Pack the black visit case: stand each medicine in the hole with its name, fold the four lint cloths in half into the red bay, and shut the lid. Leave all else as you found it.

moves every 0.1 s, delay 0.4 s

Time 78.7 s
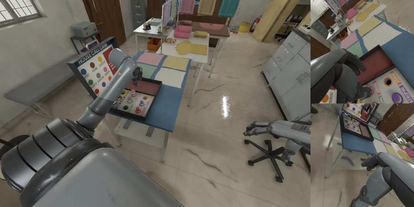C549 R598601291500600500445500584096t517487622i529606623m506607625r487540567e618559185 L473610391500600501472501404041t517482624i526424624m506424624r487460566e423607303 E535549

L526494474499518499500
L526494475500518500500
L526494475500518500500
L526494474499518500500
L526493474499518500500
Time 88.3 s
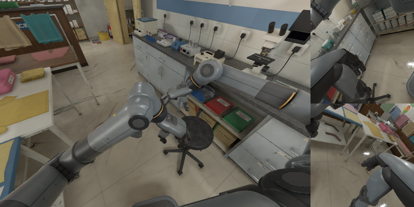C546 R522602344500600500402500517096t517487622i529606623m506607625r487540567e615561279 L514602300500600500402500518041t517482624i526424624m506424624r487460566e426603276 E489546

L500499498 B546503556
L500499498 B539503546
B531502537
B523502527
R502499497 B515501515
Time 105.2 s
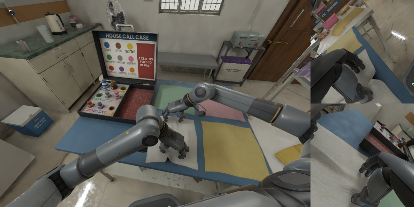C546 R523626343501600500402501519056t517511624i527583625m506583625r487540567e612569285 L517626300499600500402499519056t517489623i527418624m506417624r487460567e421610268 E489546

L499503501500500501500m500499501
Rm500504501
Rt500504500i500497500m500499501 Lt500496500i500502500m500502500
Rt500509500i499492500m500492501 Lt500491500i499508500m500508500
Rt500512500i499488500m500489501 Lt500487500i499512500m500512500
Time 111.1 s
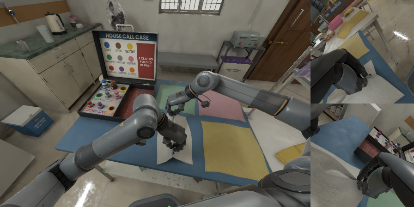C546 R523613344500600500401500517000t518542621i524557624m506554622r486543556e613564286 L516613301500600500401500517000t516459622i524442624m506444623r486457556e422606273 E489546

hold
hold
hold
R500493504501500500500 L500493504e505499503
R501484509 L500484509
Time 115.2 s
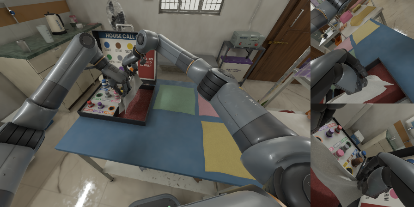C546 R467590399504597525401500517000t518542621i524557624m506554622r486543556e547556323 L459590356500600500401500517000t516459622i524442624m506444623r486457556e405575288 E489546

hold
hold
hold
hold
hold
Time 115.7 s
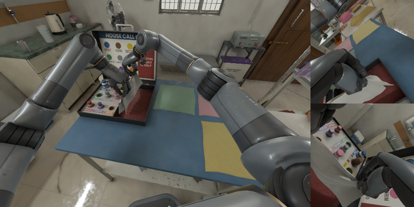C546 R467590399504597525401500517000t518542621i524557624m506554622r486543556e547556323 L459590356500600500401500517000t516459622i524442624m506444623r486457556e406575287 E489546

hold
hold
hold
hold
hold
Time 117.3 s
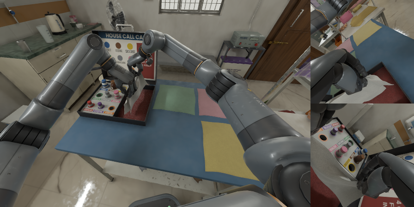C546 R475589397504597525401500517000t518542621i524557624m506554622r486543556e556558322 L468590354500600500401500517000t516459622i524442624m506444623r486457556e408575289 E489546

R527500495498500500500 L527500495
R527500495 L526500495
R527501496498500500500 L526500496
R523507497i500494498 L523507496
R517514497 L517514497
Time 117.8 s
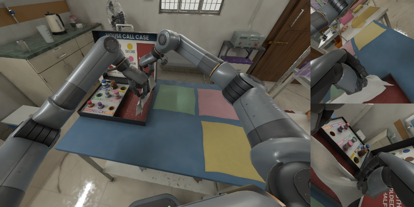C546 R490589395504597523401500517000t518542621i524557624m506554622r486543556e570559320 L483589352500600500401500517000t516459622i524442624m506444623r486457556e415576292 E489546

R505520499499500500500 L505520499
R494522501 L494523501
R485522502500500500500 L485522502
R480519503501500500500 L480519503
R478517503 L478516503
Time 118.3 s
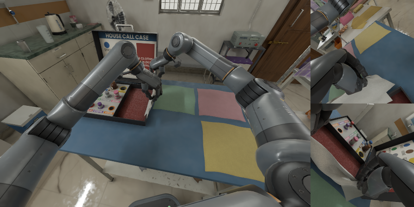C546 R503592392504598521401500517000t518542621i524557624m506554622r486543556e580562316 L496592349500600500401500517000t516459622i524442624m506444623r486457556e420578294 E489546

R477515503501500500500 L478515503
R478515503502500500500 L478516503
R478516503 L478516504
R479517503501500500500 L479517504
R481517503502500500500 L481517503
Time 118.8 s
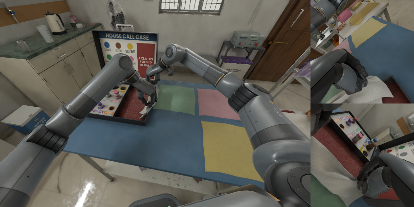C546 R496603394504598521401500517000t518542621i524557624m506554622r486543556e574566317 L488604351500600500401500517000t516459622i524442624m506444623r486457556e416583290 E489546

R485513502 L485513502
R491508501 L490508501
R496504500 L496504500
R499501500 L499501500
hold
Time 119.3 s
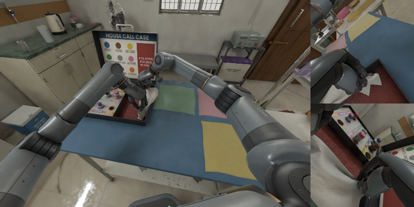C546 R484613396504597523401500517000t518542621i524557624m506554622r486543556e564569319 L477613353500600500401500517000t516459622i524442624m506445623r486457556e412586285 E489546

hold
hold
hold
hold
hold
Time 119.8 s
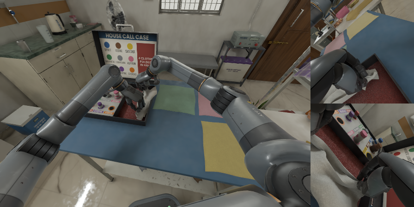C546 R481615396504597524401500517000t518542621i524557624m506554622r486543556e562570319 L474615353500600500401500517000t516459622i524442624m506445623r486457556e410587284 E489546

hold
R496502501 L496502500
R492504501 L492504501
R487506501501500499500 L488506502
R485507502 L486507502
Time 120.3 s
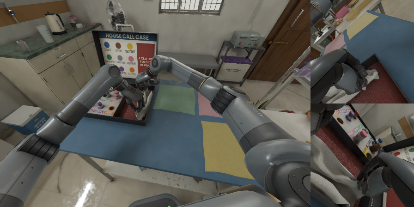C546 R481615396504597524401500517000t518542621i524557624m506554622r486543556e562570319 L474615353500600500401500517000t516459622i524442624m506445623r486457556e411587285 E489546

R484507502501500500500 L485508502
R485507503502500500500 L484507503
R485506503 L484506503
R484505502502500500500 L485505502
R487503501 L488504502
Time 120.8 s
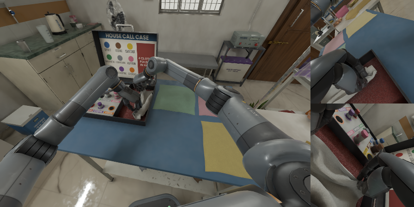C546 R476618397505597524401501517000t518542621i524557624m506554622r486543556e557570320 L469618354500600500401500517000t516459622i524442624m506445623r486457556e409587283 E489546

R492502501 L492502501
L496501501
L499500500
hold
hold
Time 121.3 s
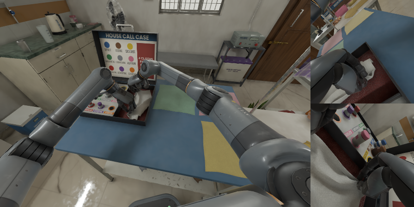C546 R468621398505596527402500517000t518542621i524557624m506554622r486543556e549571320 L461621355500600500402500517000t516459622i524442624m506445623r486457556e407587282 E489546

R503491499 L503491499
R507481499499500500500 L507481499
R511472498498500501500 L511472498
R513467497498500501500 L513467497
R514465498498500500500 L514465498e501485509
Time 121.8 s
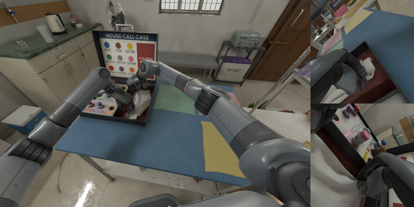C546 R468621399505596527402500517000t518542621i524557624m506554622r486543556e548571320 L460621355500600500401500517000t516459622i524442624m506445623r486457556e406587282 E489546

R514465498497500500500 L514465498
R515465498497500500500 L514466497
R515465498497500500500 L515466497
R516466498497500500500 L516466497
R518467498497500500500 L518467497
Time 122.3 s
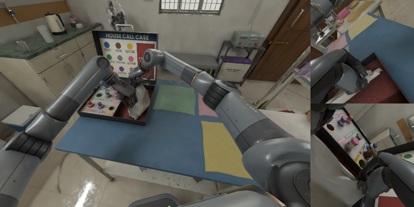C546 R473606398504597525401500517000t518542621i524557624m506554622r486543556e555565322 L466606355500600500401500517000t516459622i524442624m506445623r486457556e407582285 E489546

R523471497497500501500 L522471497
R527477496497500501500e516497498 L527477496
R532486495497500500500 L532486494
R535494494 L536494494
R537498494498500500500 L537498494
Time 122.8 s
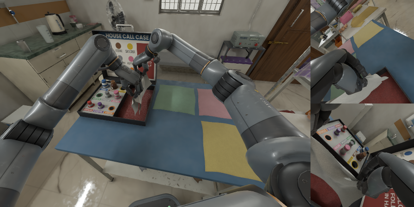C546 R482587396504598519401500517000t518542621i524557624m506554622r486543556e561557322 L474587353500600500401500517000t516459622i524442624m506445623r486457556e411574291 E489546

R537500494 L537500494
R536504494498500500500 L536504494
R532511495 L532510494
R520522497 L519522496
R507530499 L506531499
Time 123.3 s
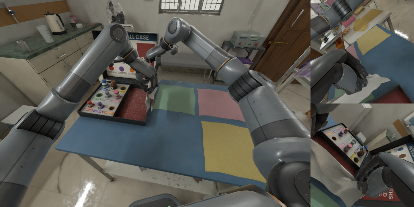C546 R500580393503599516401500517000t518542621i524557624m506554622r486543556e574557319 L492580350500600500402500517000t516459622i524442624m506445623r486457556e419571296 E489546

R499527500 L499527500
R497518500 L497517500
R498508500 L499508499
hold
hold
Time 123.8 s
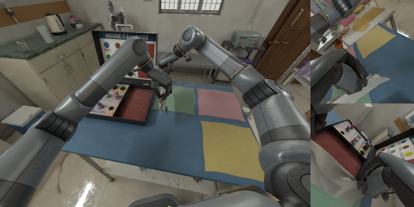C546 R513589391502599514402500517000t518542621i524557624m506554622r486543556e583561314 L505589348499600500401500517000t516459622i524442624m506445623r486457556e425575296 E489546

hold
hold
hold
hold
hold
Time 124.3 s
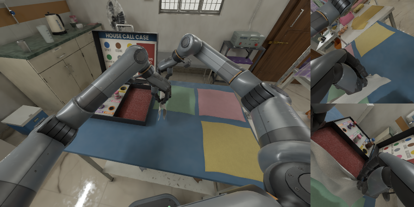C546 R513594391503599514401500517000t518542621i524557624m506554622r486543556e584564314 L505594348500600500401500517000t516459622i524442624m506445623r486457556e425577295 E489546

hold
hold
hold
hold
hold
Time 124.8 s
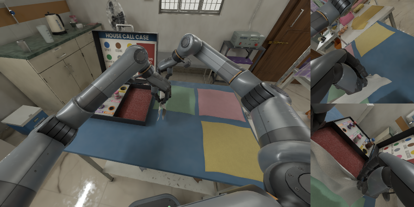C546 R513594391503599514402500517000t518542621i524557624m506554622r486543556e584563314 L505594348500600500401500517000t516459622i524442624m506445623r486457556e425577295 E489546

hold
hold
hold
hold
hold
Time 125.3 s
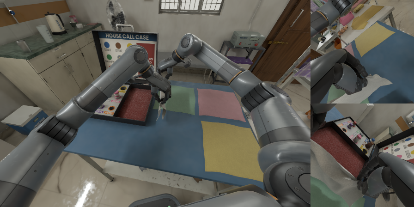C546 R513594391503599514402500517000t518542621i524557624m506554622r486543556e584563313 L505594348500600500401500517000t516459622i524442624m506445623r486457556e425577295 E489546

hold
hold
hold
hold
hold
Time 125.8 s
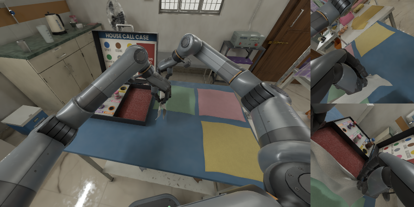C546 R513594391503599514402500517000t518542621i524557624m506554622r486543556e584563313 L505594348500600500401500517000t516459622i524442624m506445623r486457556e425577295 E489546

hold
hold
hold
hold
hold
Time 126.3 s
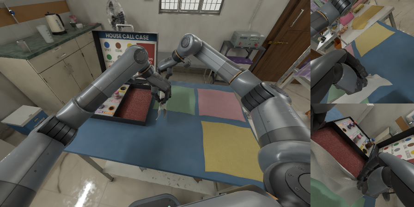C546 R513594391503599514402500517000t518542621i524557624m506554622r486543556e584563313 L505594348500600500401500517000t516459622i524442624m506445623r486457556e425577295 E489546

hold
R497506500 L497506501
R493512500 L493512501
R489516501501500500500 L489516502
R487518502 L486518502
R484518502502500500500 L484518502
R482516503 L483516502
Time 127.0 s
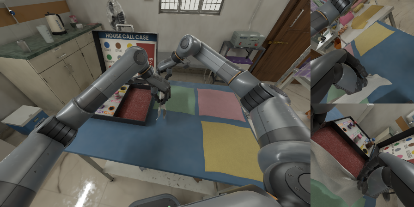C546 R512596391503599514401500517000t518542621i524557624m506554622r486543556e583564314 L504596348500600500401500517000t516459622i524442624m506445623r486457556e424578295 E489546

R481515503502500500500 L481515503
R480514503503500500500 L480514503
R480512503 L480512503
R479511503502500500500 L480511503
R478510502503500499500 L478510504
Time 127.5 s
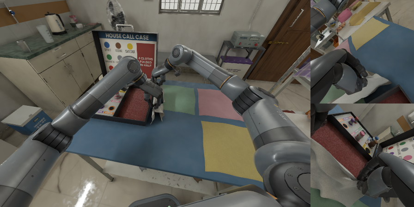C546 R503605393503599516402500517000t518542621i524557624m506554622r486543556e579568315 L496605349500600500401500517000t516459622i524442624m506445623r486457556e420582291 E489546

R478509503 L477510504
R477508503502500500500 L478509503
R477509503503500500500 L478508504
R478509503503500500500 L478508504
R478508503 L477509503
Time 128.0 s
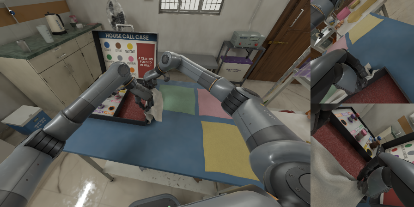C546 R492612394504598520402500517000t518542621i524557624m506554622r486543556e571570317 L484612351500600500401500517000t516459622i524442624m506445623r486457556e414585287 E489546

R477508503502500500500 L477509503
R477509503 L478509504
R478509503502500500500 L478510504
R479509504 L479509503e492498496
R484508502502499499500 L484507502e493497497
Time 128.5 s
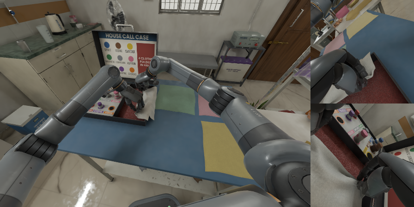C546 R479617397504597524402500517000t518542621i524557624m506554622r486543556e561571319 L472617353500600500401500517000t516459622i524442624m506445623r486457556e409586284 E489546

R489504501 L489504502
R495501501501500500500 L496502501
hold
hold
hold
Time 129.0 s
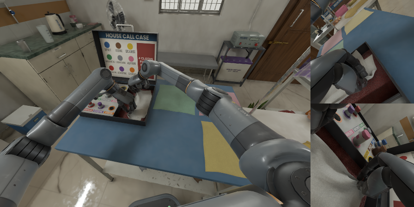C546 R469621398505596527401501517000t518542621i524557624m506554622r486543556e549571320 L461622355500600500401500517000t516459622i524442624m506445623r486457556e406586282 E489546

R498500500 L498500500
R497500500 L497500500
R496500500 L495500501
R495500501 L495500501
R496500501 L496500501
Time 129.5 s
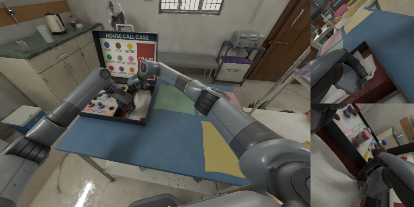C546 R468622399505596527401500517000t518542621i524557624m506554622r486543556e548571320 L460622355500600500402500517000t516459622i524442624m506445623r486457556e405586282 E489546

R497500500 L497500500
hold
hold
L500500500
hold
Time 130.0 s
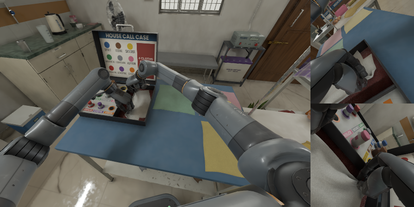C546 R466622399505596527401500517000t518542621i524557624m506554622r486543556e545571320 L458622356500600500401500517000t516459622i524442624m506445623r486457556e405585282 E489546

Rm500497499 Lt502490497
Rt500501499i500499499m500502500r500499502 Lt501496499i500502499m500500499r500501502
Rt499490502i501507501m500510502r500499505 Lt501509501i501494500m500491501r500501505
Rt499482503i501513501m500516502r500498509 Lt500517501i501488500m500486501r500500507
Rt499482503m500514502r500499508 Lt500518502i501487501m500487501r500500507
Rt500489501i501507500m500510501 Lr500501505
Rm500509501r500500502 Li500497500r500502504
Ri500501500m500509501 Lr500501502
Rm500509502
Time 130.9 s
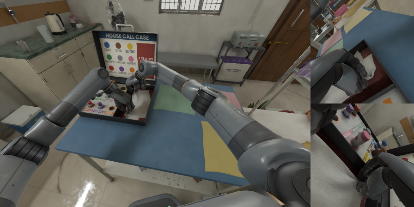C546 R466622399505596527401500517012t517534623i525563625m506561624r487541561e545571320 L458622356500600500401500517012t517466623i525437624m506437624r487458561e405585282 E489546

R496500500m500510502 L498500500
Rm500510502
Rm500511502 L499501500
Rm500512502
hold
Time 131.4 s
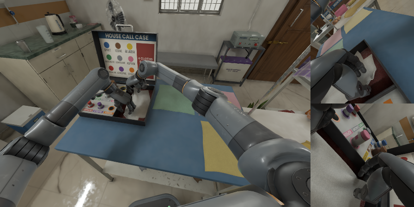C546 R466622399505596527401500517029t517523624i526570625m506567624r487541566e545571320 L458622356500600500401500517032t517478624i526429624m506429624r487460567e404585282 E489546

Rm500513502
Rm500513502
Rm500514502
hold
Rm500514502 L498501501
R496501499m500514502
Rm500515502
Rm500514502
Rm500514502
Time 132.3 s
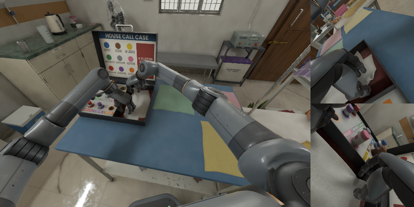C546 R466622399505596527401500517030t517523624i526570625m506568624r487541566e545571320 L458622356499600500401499517032t517478624i526429624m506429624r487460567e404585282 E489546

R496496499 L499495500
R500488499 L500487500
R503477498 L503477500
R504468498498500500500m500507501 L506469499
R509465498497500500500m500493499 L512467496
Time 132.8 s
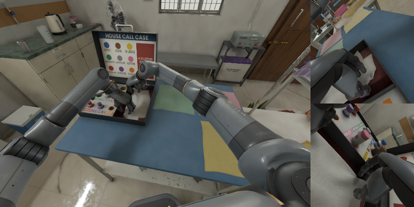C546 R466622399504596527402500517031t517523624i526570625m506570624r487541566e545571320 L457622356499600500401499517032t517478624i526429624m506429624r487460567e404585282 E489546

R516469494497500500500m500489499 L519470493
R524477491497501500500m500490498 L525478489
R530487486497501501500m500494499 L530487486
R533493483497500501500 L533493483
R533495483497499500500m500499500 L533494482
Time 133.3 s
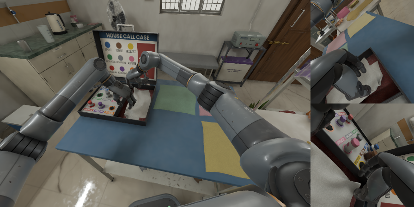C546 R469609398504597525401500517037t517523624i526570625m506581626r487541566e550566321 L461609355500600500401500517032t517478624i526429624m506429624r487460567e405581284 E489546

R532495483497499500500 L532494482
R531495483497500500500 L531495482
R532495483497500500500 L531495482
R533495483497500500500 L532494483
R534495483497500500500e528504485 L533494483
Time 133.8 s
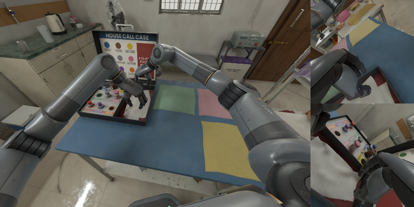C546 R485601390503598521401500517032t517523624i526570625m506571624r487541566e569565319 L477601347500600500401499517032t517478624i526429624m506429624r487460567e407582285 E489546

R533495482497500500500e528503483 L533494483
R528495485497500500500e524498485 L528495485
R520496490 L520497489
R511498495 L511498494
R504500498499500500500 L503499498
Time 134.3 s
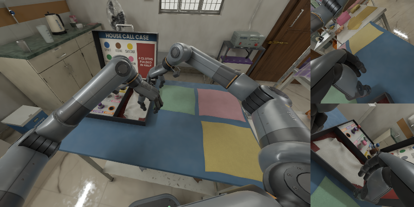C546 R503598381503599516401500517031t517523624i526570625m506571625r487541566e586566312 L495598338500600500401500517032t517478624i526429624m506429624r487460567e413583288 E489546

hold
hold
hold
hold
hold
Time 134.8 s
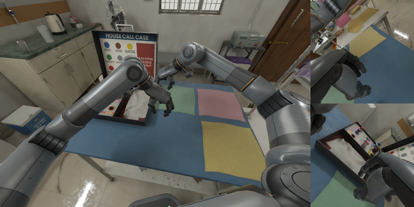C546 R512596376502599514401500517031t517523624i526570625m506571624r487541566e594565306 L504597332500600500401500517032t517478624i526429624m506429624r487460567e417583289 E489546

R500500500 L501500499
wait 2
L500499500
hold
L498500501
L492502505
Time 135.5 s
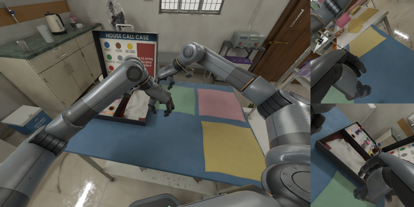C546 R512596376502599514402500517031t517523624i526570625m506571624r487541566e594565306 L505597332500600500401500517032t517478624i526429624m506429624r487460567e417584289 E489546

L484504511
L477506516
L472507519
L470507521
L470507521
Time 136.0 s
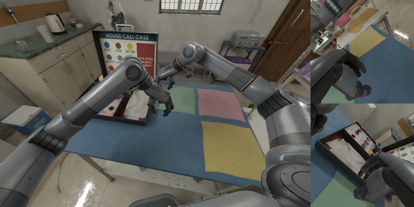C546 R512596376502599514402500517031t517523624i526570625m506571624r487541566e594565307 L503597333500600500401500517032t517478624i526429624m506429624r487460567e416584289 E489546

L470507520
L470507520
L470507521
L471508521
L474514518
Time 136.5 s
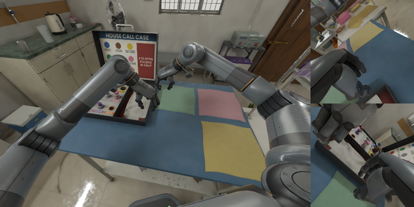C546 R512596376502599514402500517031t517523624i526570625m506571625r487541566e594565306 L488601344500600500402500517032t517478624i526429624m506429624r487460567e412583287 E489546

L478521515
L487528509
L496532503
L500527500
L500518499
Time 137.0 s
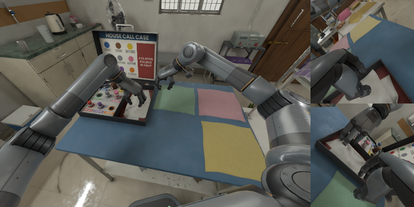C546 R512596376502599514402500517031t517523624i526570625m506571624r487541566e594565306 L472606355500600500401500517032t517478624i526429624m506429624r487460567e409581287 E489546

L501513499
L500510500
L500507500
L500506500
L500505500
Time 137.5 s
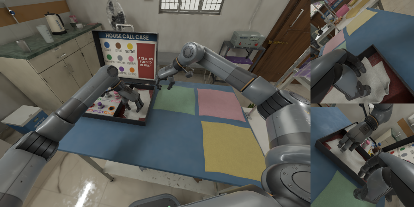C546 R512596376502599514402500517031t517523624i526570625m506571624r487541566e594565306 L469620357500600500401500517032t517478624i526429624m506429624r487460567e410585285 E489546

L500504500
hold
hold
Lt500499500
hold
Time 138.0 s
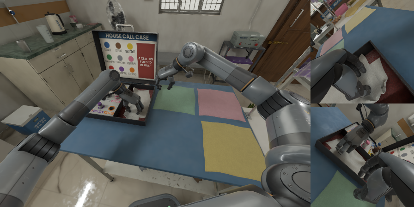C546 R512596376502599514402500517031t517523624i526570625m506571625r487541566e594565307 L469624357500600500402500517032t517478624i526429624m506429624r487460567e411587285 E489546

hold
L498502500i500499501
L496502500500502500500t500499499
L494502500
L494502499500502501500
L494502499500503501500t500501500i500501500
L494502500i500502499
L494502500500502501500
